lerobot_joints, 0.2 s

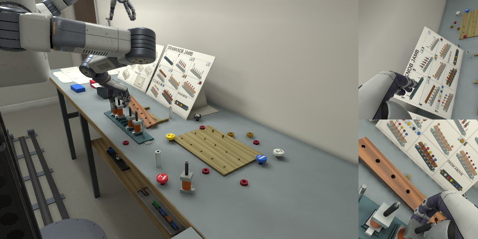R joints 80 5 -115 117 34 -87 114, 383 67 80, 0 -3 -100, 99 16 -1, 25, tips 15 28 124, 24 68 125, 7 68 125, -10 43 56, -22 41 51. L joints 95 74 -64 96 105 -84 -14, 511 377 432, 0 0 -100, -77 64 0, 96, tips 15 12 123, 21 -106 124, 4 -106 125, -13 -107 122, -28 -104 102. Torso joints 808. Base. Camera 148 -1027 509, 40 81 -42, 90 -44 -1
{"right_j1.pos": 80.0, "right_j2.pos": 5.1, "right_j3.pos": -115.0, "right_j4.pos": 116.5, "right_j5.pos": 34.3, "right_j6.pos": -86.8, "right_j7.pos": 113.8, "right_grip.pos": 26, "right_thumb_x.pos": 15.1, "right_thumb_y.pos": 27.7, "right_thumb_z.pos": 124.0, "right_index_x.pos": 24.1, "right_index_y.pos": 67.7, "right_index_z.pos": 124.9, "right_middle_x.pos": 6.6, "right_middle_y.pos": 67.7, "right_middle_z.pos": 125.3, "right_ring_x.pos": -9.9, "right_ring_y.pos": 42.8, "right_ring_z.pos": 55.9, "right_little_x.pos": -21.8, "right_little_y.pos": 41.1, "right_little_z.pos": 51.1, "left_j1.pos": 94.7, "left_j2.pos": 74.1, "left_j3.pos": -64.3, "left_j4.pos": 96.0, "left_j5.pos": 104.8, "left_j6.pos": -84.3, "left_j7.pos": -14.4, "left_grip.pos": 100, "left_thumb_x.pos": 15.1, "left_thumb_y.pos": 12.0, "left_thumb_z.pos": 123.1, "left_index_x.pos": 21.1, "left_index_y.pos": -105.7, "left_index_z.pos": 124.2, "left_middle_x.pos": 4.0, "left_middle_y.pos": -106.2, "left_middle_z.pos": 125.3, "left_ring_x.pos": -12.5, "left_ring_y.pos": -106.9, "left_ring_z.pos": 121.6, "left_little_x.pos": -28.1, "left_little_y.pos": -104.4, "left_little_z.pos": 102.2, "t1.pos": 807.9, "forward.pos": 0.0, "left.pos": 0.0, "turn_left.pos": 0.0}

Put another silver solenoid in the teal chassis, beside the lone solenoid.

{"right_j1.pos": 79.4, "right_j2.pos": 5.1, "right_j3.pos": -115.4, "right_j4.pos": 116.1, "right_j5.pos": 33.6, "right_j6.pos": -86.5, "right_j7.pos": 113.8, "right_grip.pos": 11, "right_thumb_x.pos": 16.2, "right_thumb_y.pos": 42.3, "right_thumb_z.pos": 119.9, "right_index_x.pos": 23.3, "right_index_y.pos": 60.9, "right_index_z.pos": 123.1, "right_middle_x.pos": 6.1, "right_middle_y.pos": 60.0, "right_middle_z.pos": 122.4, "right_ring_x.pos": -10.0, "right_ring_y.pos": 43.0, "right_ring_z.pos": 55.8, "right_little_x.pos": -21.1, "right_little_y.pos": 40.4, "right_little_z.pos": 51.8, "left_j1.pos": 94.7, "left_j2.pos": 74.2, "left_j3.pos": -64.2, "left_j4.pos": 96.0, "left_j5.pos": 104.8, "left_j6.pos": -84.3, "left_j7.pos": -14.4, "left_grip.pos": 100, "left_thumb_x.pos": 15.1, "left_thumb_y.pos": 12.0, "left_thumb_z.pos": 123.1, "left_index_x.pos": 21.1, "left_index_y.pos": -105.7, "left_index_z.pos": 124.2, "left_middle_x.pos": 4.0, "left_middle_y.pos": -106.2, "left_middle_z.pos": 125.3, "left_ring_x.pos": -12.5, "left_ring_y.pos": -106.9, "left_ring_z.pos": 121.6, "left_little_x.pos": -28.1, "left_little_y.pos": -104.4, "left_little_z.pos": 102.2, "t1.pos": 808.0, "forward.pos": 0.0, "left.pos": -0.1, "turn_left.pos": 0.0}
